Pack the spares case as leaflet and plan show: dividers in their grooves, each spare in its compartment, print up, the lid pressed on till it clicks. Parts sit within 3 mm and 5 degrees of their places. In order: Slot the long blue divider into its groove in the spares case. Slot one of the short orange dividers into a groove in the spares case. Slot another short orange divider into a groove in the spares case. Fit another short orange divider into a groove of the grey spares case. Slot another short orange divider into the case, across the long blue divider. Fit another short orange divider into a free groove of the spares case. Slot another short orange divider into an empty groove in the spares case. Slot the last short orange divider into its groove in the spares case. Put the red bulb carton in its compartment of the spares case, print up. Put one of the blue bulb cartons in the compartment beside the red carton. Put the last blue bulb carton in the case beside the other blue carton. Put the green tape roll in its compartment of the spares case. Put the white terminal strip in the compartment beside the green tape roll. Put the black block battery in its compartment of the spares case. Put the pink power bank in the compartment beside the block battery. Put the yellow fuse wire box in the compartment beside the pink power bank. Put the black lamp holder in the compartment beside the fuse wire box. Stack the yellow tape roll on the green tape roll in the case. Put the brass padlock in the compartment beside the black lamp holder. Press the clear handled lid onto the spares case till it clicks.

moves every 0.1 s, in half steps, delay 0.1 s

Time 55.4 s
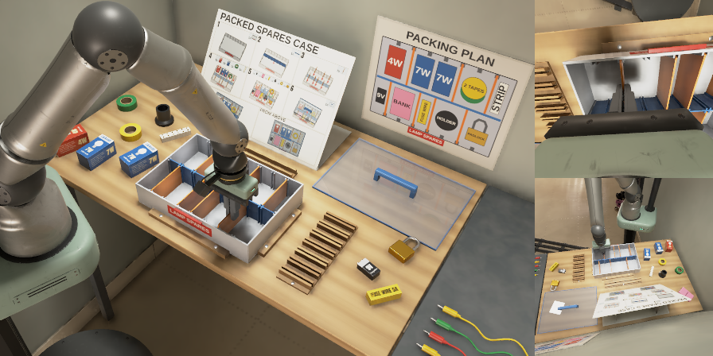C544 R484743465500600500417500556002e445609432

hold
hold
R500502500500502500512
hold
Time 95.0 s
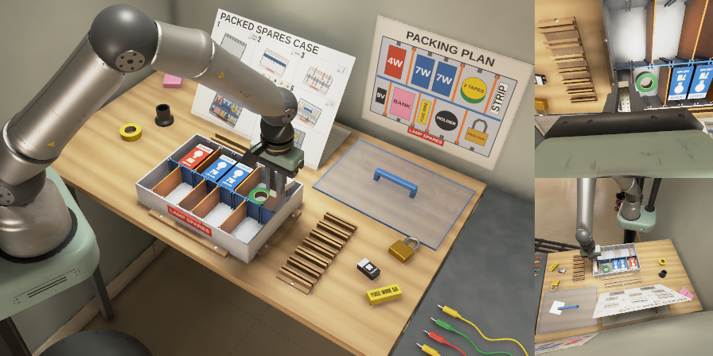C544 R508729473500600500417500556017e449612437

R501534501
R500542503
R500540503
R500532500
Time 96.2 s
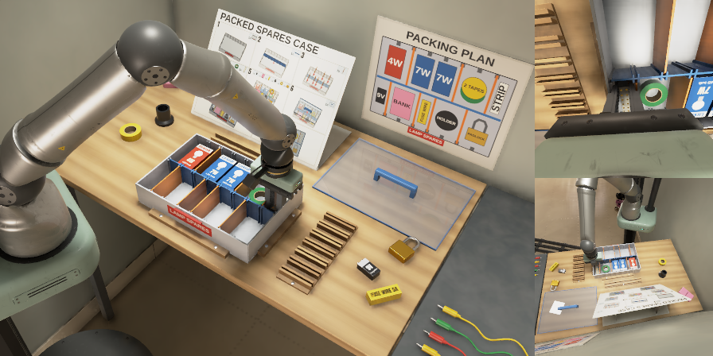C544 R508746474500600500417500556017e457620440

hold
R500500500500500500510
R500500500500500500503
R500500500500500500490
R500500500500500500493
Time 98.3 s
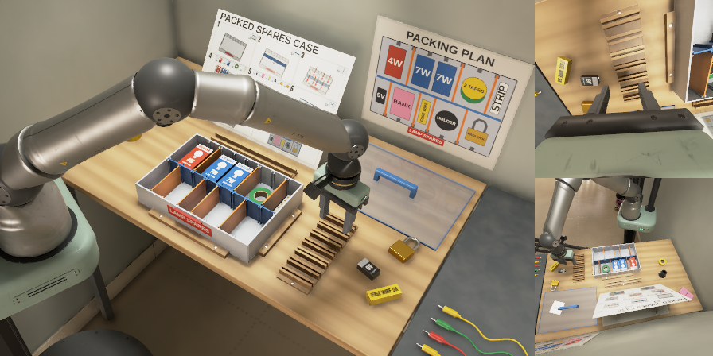C544 R545731447499600500428499570061e468636427

R574530449499510499503
R549552467500508500500
R526558483
R510546493
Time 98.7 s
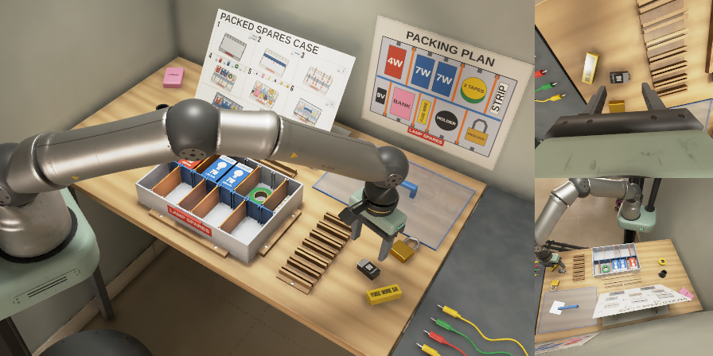C544 R558738438499600500433499574064e474649426

R503528500
R499512501499500499500
hold
hold
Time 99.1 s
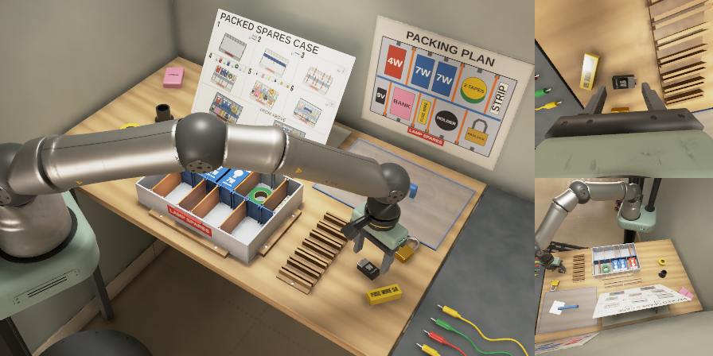C544 R559745437500600500433500575064e476654426

hold
R500518500
R500534500500502500500
R500540500
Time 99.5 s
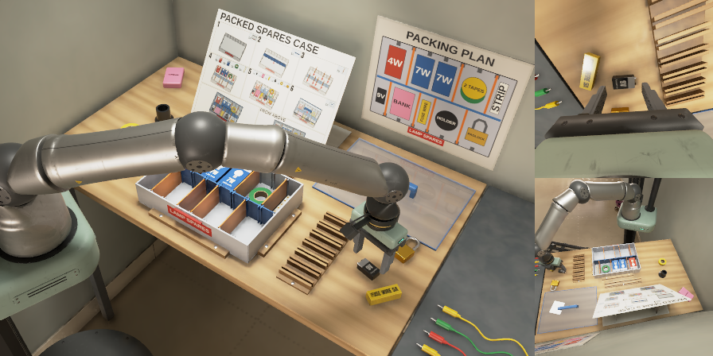C544 R559746437500600500433500575064e476654426

R500534500500502500491
R501520499
R500508500500500500460
R499502499500500500460
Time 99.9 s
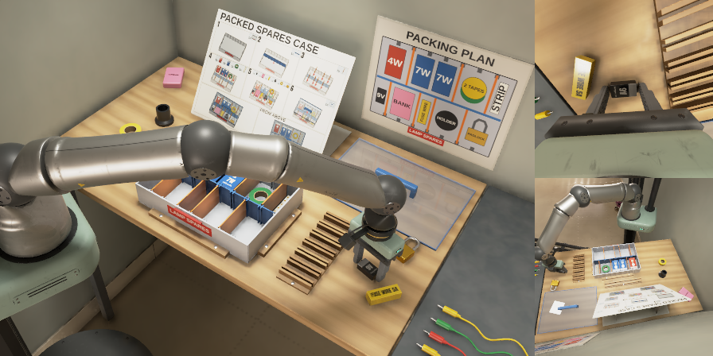C544 R560753437500600500435500576055e477658427

R499502499500500500490
R499502499500500500490
R499500499500500500490
R500488500
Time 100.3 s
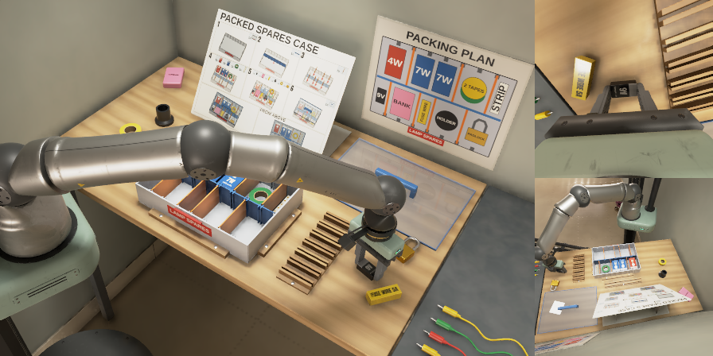C544 R559753437500600500434500576045e477658426

R500472500
R500450500
R497432503500502500500
R474420514500508500500
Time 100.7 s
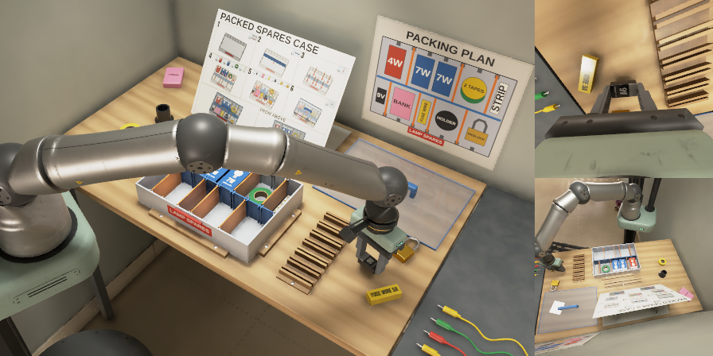C544 R559746437500600500435500576045e476654426

R445420528500516500500
R415448539500526500500e449398502
R396484551500532503500
R386498556500536503500
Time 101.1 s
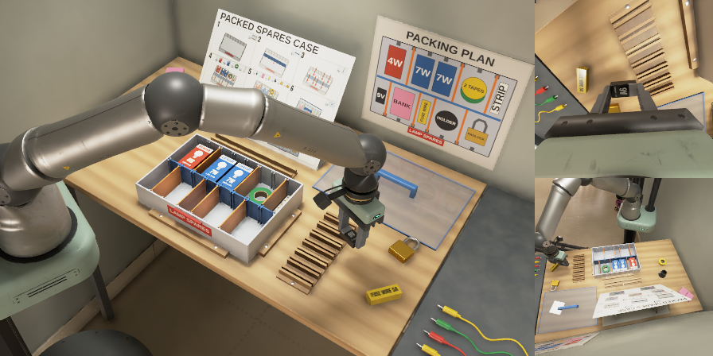C544 R542732445500600500450500586045e464630428

R385500557500536500500
R386500553500536500500
R385500555501534501500
R386500556501534501500
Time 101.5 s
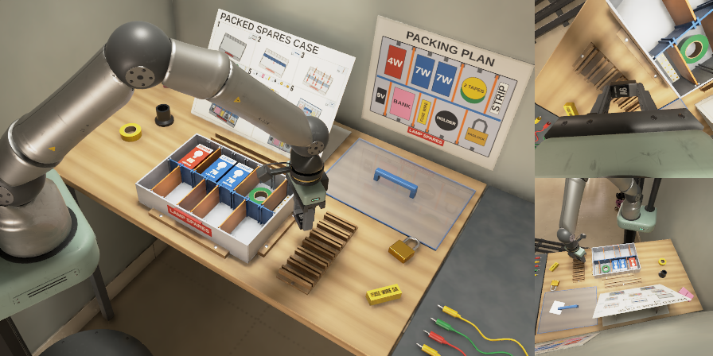C544 R520732456501600500472500596045e455618434

R386500556500536503500
R386500556500536503500
R388500554500534500500
R386500553500534500500
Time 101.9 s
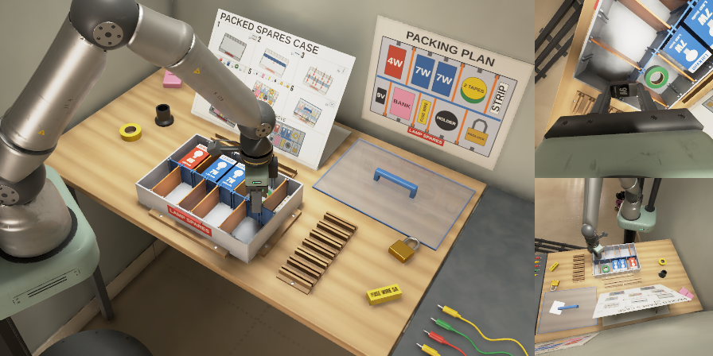C544 R492733470501600500502500600045e438604446

R385500555500536503500
R386500556500536503500
R388500554500536500500
R386500556500534500500
